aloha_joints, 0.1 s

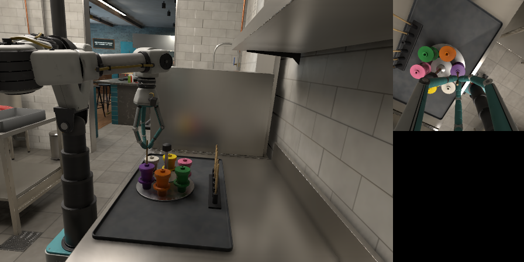R joints 77 64 -74 115 -93 96 48, 419 -249 181, 0 1 -100, -100 -2 0, 3, tips 0 -10 199, 5 3 199, -8 4 199. Torso joints 454. Base. Camera 639 -1026 462, -6 96 -26, 100 8 6
[1.343, 1.124, -1.289, 2.002, -1.631, 1.676, 0.845, 0.02, 0.000, -0.010, 0.199, 0.005, 0.003, 0.199, -0.008, 0.004, 0.199, 0.454, 0.000, 0.000, 0.000]

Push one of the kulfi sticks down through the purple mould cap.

[1.283, 1.127, -1.315, 2.000, -1.688, 1.610, 0.838, 0.00, 0.000, -0.008, 0.199, 0.004, 0.002, 0.199, -0.006, 0.002, 0.199, 0.454, 0.000, 0.000, 0.000]
